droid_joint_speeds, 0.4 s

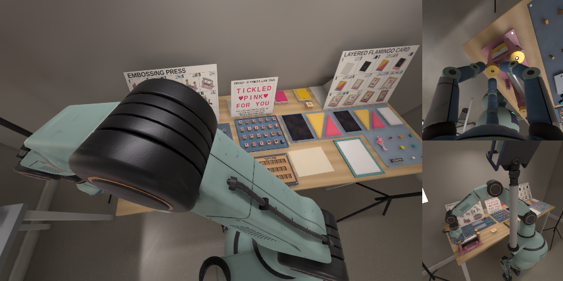R joints -68 38 84 -9 55 136, 198 533 141, -1 0 -100, 46 -89 0, 30, tips 0 -23 147, 20 11 147, -20 11 146. Torso joints 267. Base. Camera 37 201 694, 47 -7 -88, -14 -99 0

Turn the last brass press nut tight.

[0.00, -0.01, -0.02, 0.01, 0.04, -2.12, 0.78, 0.000, 0.000, 0.000, 0.000, 0.000, 0.000, 0.000, 0.000, 0.000, 0.000, 0.000, 0.000, 0.000]
